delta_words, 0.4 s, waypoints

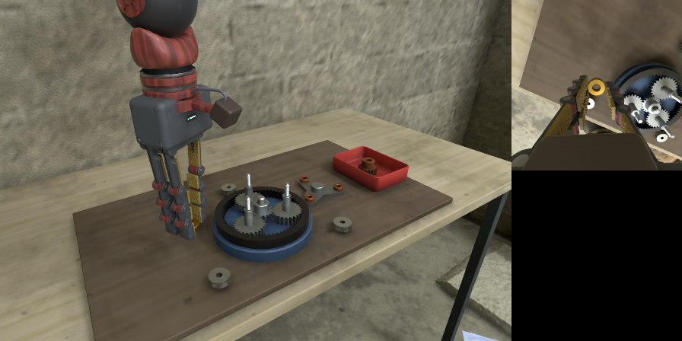R -105 274 391, -1 100 0, 48 0 88, 28. Base. Camera 367, -2 46 89, 100 3 0

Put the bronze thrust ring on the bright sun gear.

R right 55 up 64 away 38 tipaway 0 close 6 B500500500
